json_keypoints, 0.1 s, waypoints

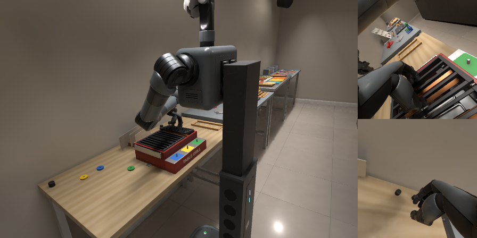R 612 -429 167, 0 0 -100, 90 -43 0, 17, tips 17 30 123, 25 64 125, 6 63 124, -13 40 66. L 403 -202 139, 0 10 -100, 2 100 10, 49, tips 17 -14 124, 27 -80 125, 6 -80 124, -14 -43 56. Base. Camera -381 810 656, 57 -75 -33, -81 -58 -6
{"right": {"points": [612.3, -429.6, 287.0, 595.7, -421.6, 167.0, 628.6, -437.3, 166.9], "thumb": [16.7, 30.4, 123.4], "index": [25.0, 63.5, 124.8], "middle": [5.6, 63.4, 124.3], "ring": [-13.1, 40.4, 66.4]}, "left": {"points": [403.5, -213.7, 258.2, 404.1, -167.9, 142.1, 402.8, -236.1, 135.4], "thumb": [17.3, -14.4, 123.5], "index": [26.5, -79.5, 124.9], "middle": [5.6, -79.5, 124.4], "ring": [-13.6, -42.9, 56.5]}, "base": [0.0, 0.0, 0.000]}

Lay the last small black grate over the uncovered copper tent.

{"right": {"points": [610.9, -429.7, 287.3, 594.4, -421.8, 167.4, 627.2, -437.4, 167.3], "thumb": [16.8, 30.6, 123.6], "index": [24.9, 64.3, 124.5], "middle": [5.6, 63.5, 124.3], "ring": [-13.1, 40.4, 66.5]}, "left": {"points": [397.2, -217.0, 254.3, 402.5, -180.6, 136.9, 401.4, -235.2, 132.7], "thumb": [21.0, -51.2, 112.6], "index": [24.5, -60.6, 121.6], "middle": [5.6, -60.7, 119.3], "ring": [-13.3, -42.0, 56.4]}, "base": [0.1, 0.0, -0.001]}
